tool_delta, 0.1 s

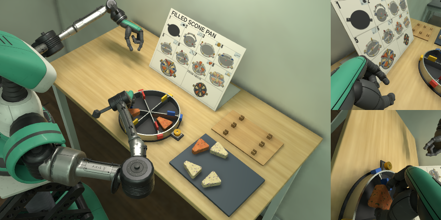R -134 1075 950, 32 94 11, -34 0 94, 23, tips 15 20 125, 15 72 125, 7 43 69, -10 41 61, -21 40 56. L -126 1020 1299, 4 74 -68, -100 -2 -8, 9, tips 15 -30 124, 16 -64 125, 6 -43 74, -10 -40 66, -21 -39 60. Base. Camera 2002, 1 75 67, 100 -1 0

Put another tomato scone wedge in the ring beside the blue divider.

R503500510500500500485t500503499i500496499m500500500r500500500l500500500 L500500500500500500501t500501500i500500500m500500500r500500500l500500500 B500500500
